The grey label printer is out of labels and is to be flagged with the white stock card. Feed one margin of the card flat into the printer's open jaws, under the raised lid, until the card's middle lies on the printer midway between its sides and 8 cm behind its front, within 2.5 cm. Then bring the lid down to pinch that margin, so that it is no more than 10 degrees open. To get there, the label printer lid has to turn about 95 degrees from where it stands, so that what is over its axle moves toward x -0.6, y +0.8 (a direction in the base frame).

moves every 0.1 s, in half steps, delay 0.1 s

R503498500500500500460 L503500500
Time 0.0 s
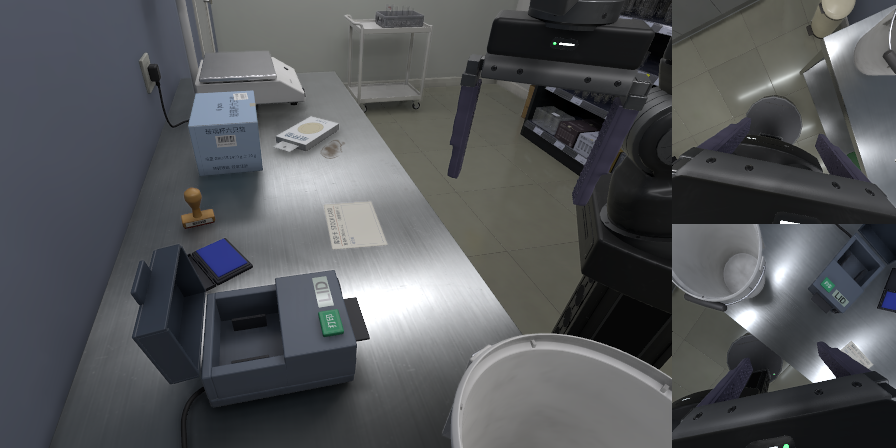C537 R547553335500600500409500542110e618480382 L633553306500600500409500542110e713480333

R499502508500498500460
R491508521498496501460 L501498502
R482516541497492500500
R472526563497488500460
R462536579496486501460
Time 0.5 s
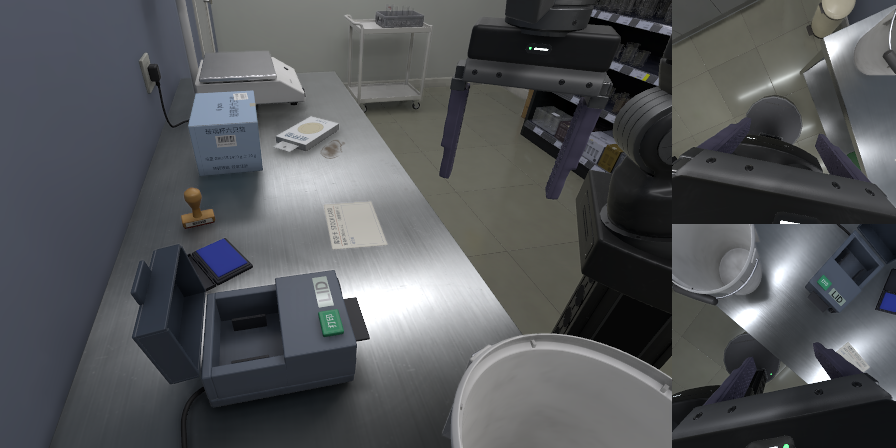C537 R543557344500600499407501537089e617480383 L633553306500600500409500542110e713480333

R458542584496484501460
R457542586497482503465
R458544587497482503500
R460546586497484503500
R460548583497484503500
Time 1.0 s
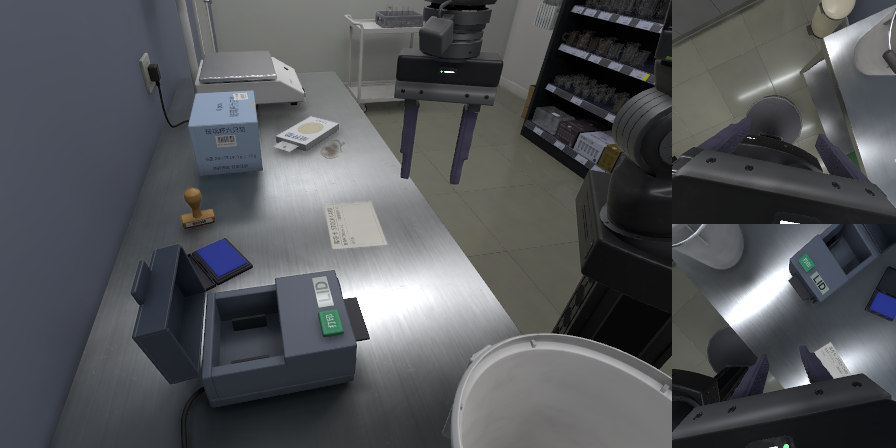C537 R531569367500600494402501522045e611481387 L633553306500600500409500542110e713480333

R460550583497482503500
R462552582496482501500
R462556579496484501500
R462562576497484503500
R465566571497482503500
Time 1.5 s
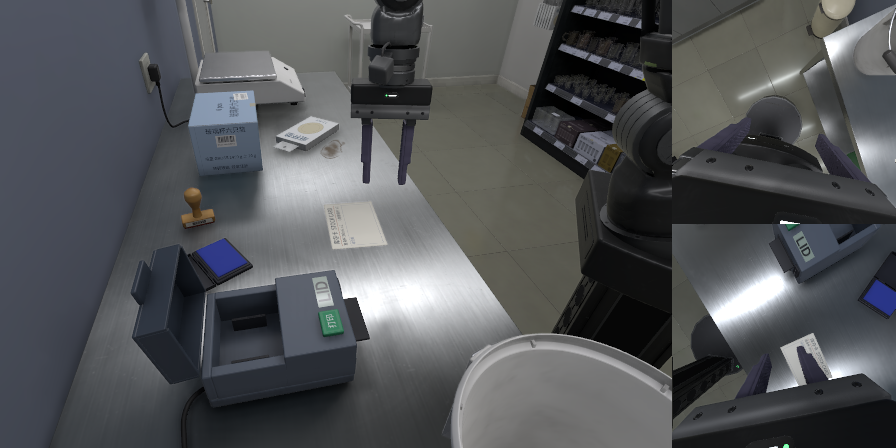C537 R519585389501599490400502505045e597485392 L633553306500600500409500542110e713480333

R470572567497482503500
R472578557497484503500
R479582546497484503500
R486574530497486503500
R494556515498490501500e473524520
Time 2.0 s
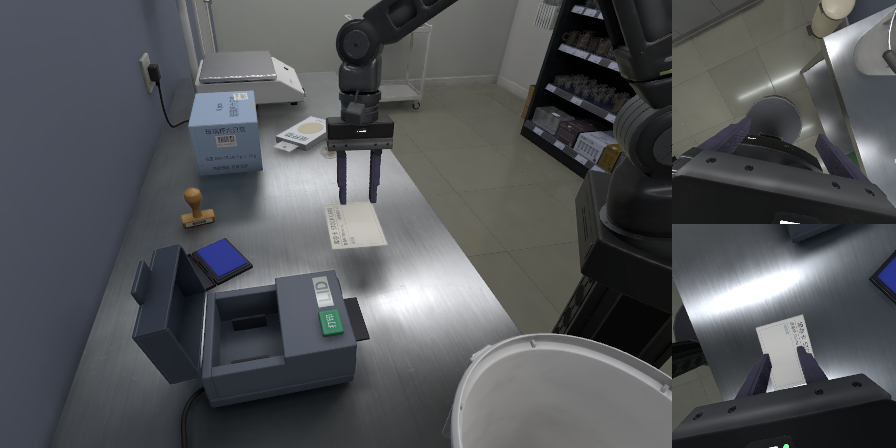C537 R512607403502599486401501490045e581494398 L633553306500600500409500542110e713480333

R501532504
R501512502
hold
hold
hold
hold
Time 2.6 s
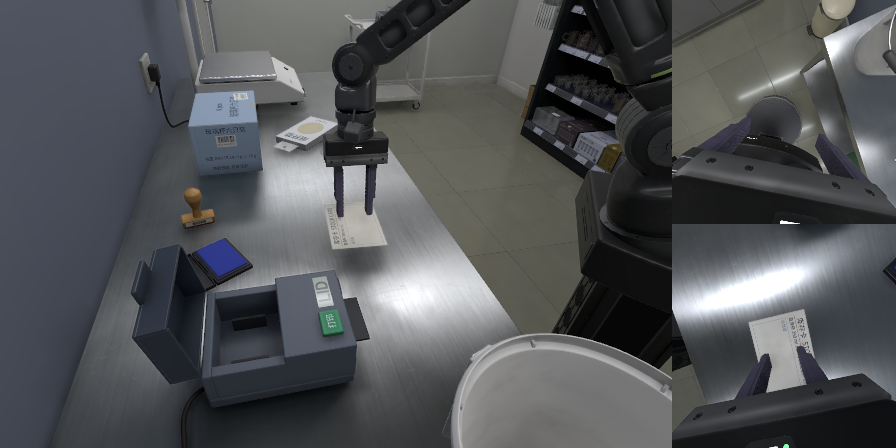C537 R512611404502599486401501488045e579496400 L633553306500600500409500542110e713480333

hold
R504496499
hold
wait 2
R504506502
R505516503
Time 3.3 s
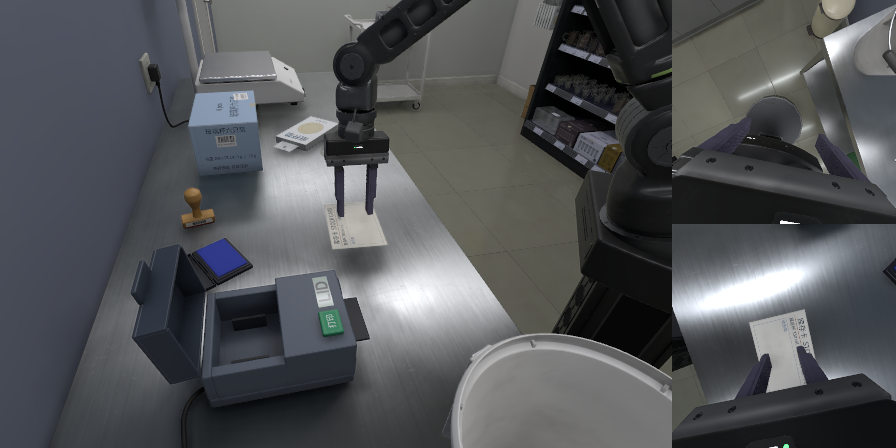C537 R512612404502599486401501488045e579496400 L633553306500600500409500542110e713480333

R504520502
R503522500
R503518500
R503512500
hold
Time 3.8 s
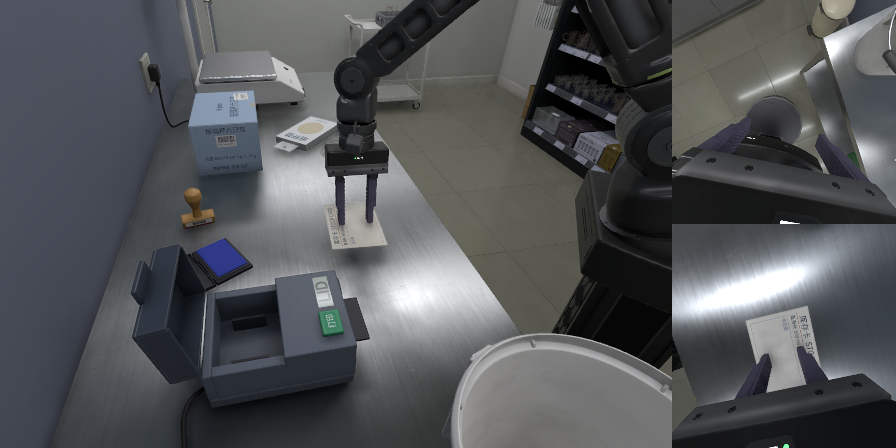C537 R513617404502599486401501488045e577498401 L633553306500600500409500542110e713480333

R502500499
hold
hold
R503502500
R503506500
R503506500
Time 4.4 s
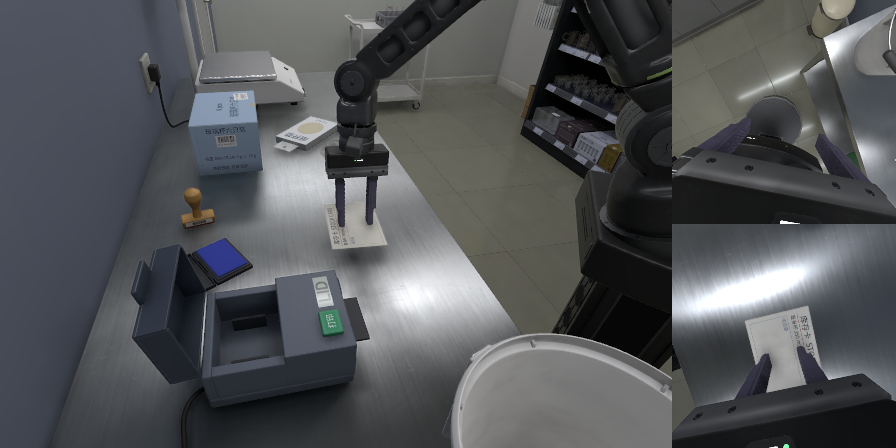C537 R513617404502599486401500488045e577498401 L633553306500600500409500542110e713480333

hold
R503506500500500500500
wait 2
R501506504500504500500
R501506510500510500500
R501506520500520500500
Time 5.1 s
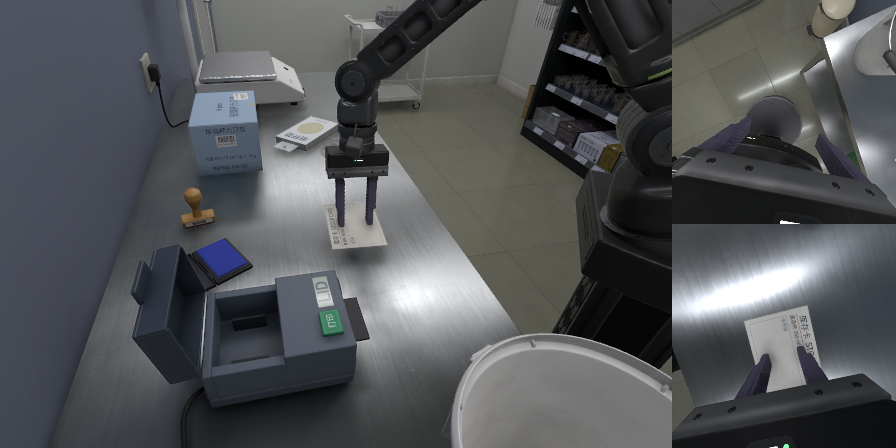C537 R512617405501599486400500491045e577498401 L633553306500600500409500542110e713480333

R502506530500526500500
R503506534500530500500
R505506535500532500500
R506506532500532500500
R509506532500532500500
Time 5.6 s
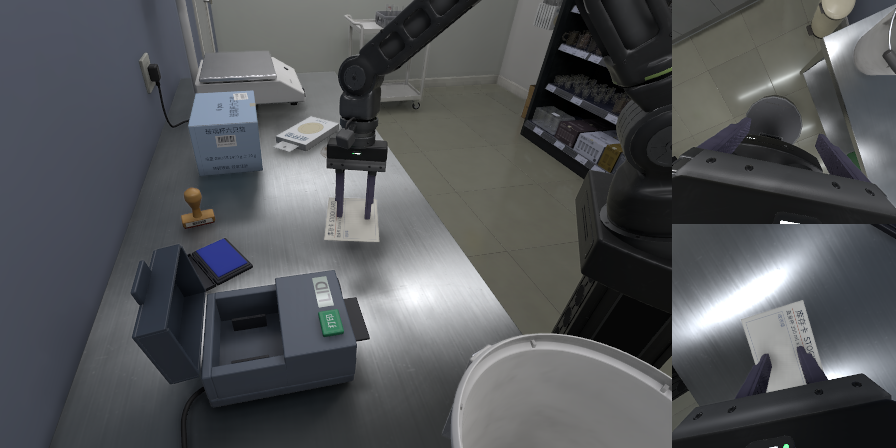C537 R512617412497599486402500518045e578498402 L633553306500600500409500542110e713480333

R510506531502532499500
R512506529502532499500
R514506530500532500500
R517506530500532500500
R517506530500532500500
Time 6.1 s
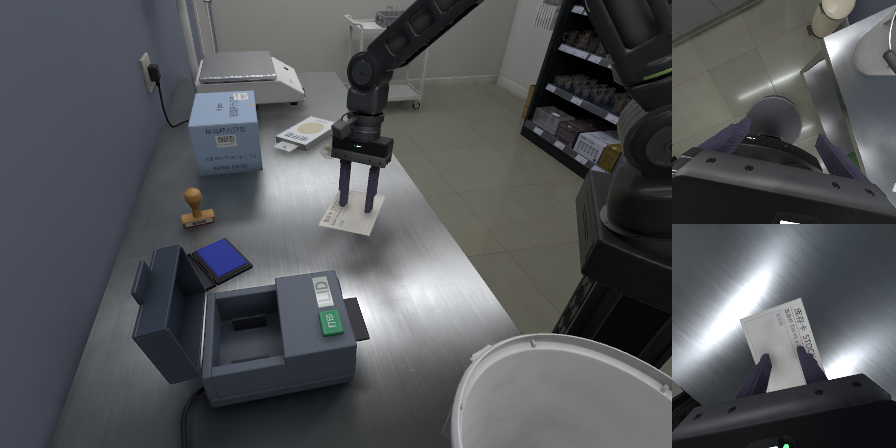C537 R514617419493599487411500547045e579497403 L633553306500600500409500542110e713480333

R519506529500532500500
R522506526500530500500
R522506526502530499500
R523506525502532499500
R524506522500532500500
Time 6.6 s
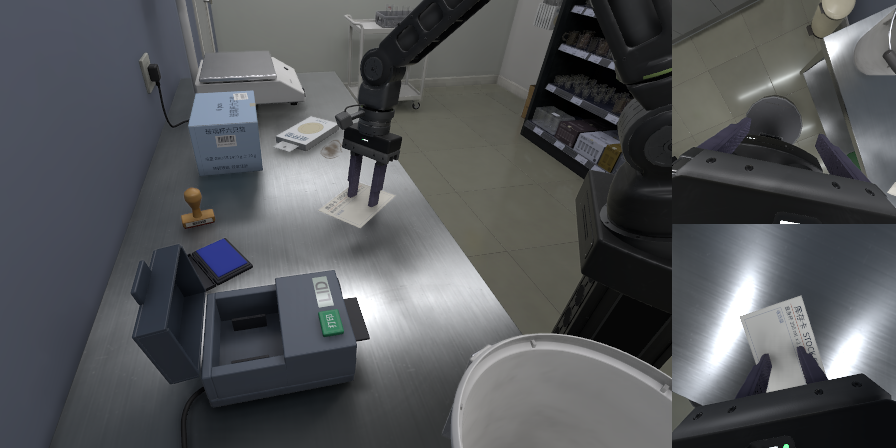C537 R518617426490599490429500570045e582495402 L633553306500600500409500542110e713480333

R525506521500532500500
R528506521502532499500
R528506518502532499500
R530506517500532500500
R531506516500530500500
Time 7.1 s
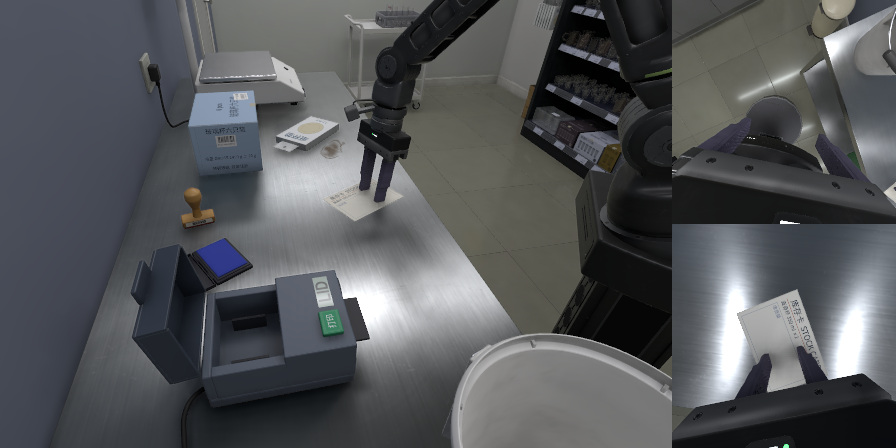C537 R525617432487599494455500589045e585493402 L633553306500600500409500542110e713480333

R533506514500530500500
R533506511500532500500
R535506510500532497500
R533508509500528497500
R530506508500522497500
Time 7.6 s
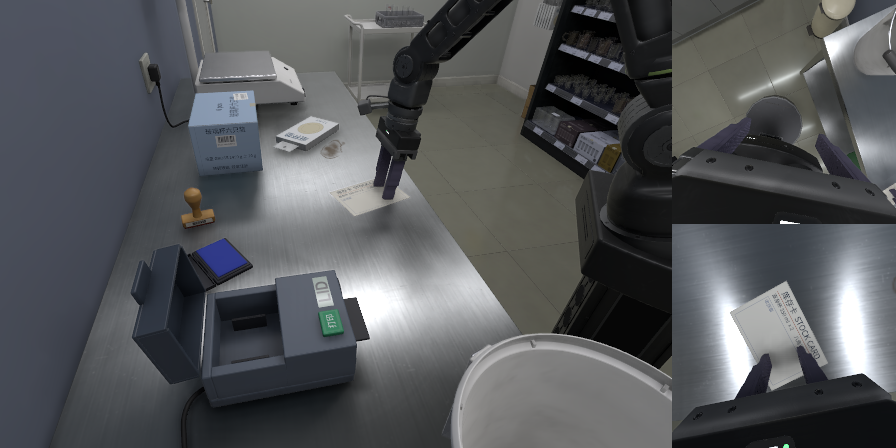C537 R531617434485599497479500598045e589490400 L633553306500600500409500542110e713480333

R534508506500514497500
R536506506
R541508505
R539506506
R539508506
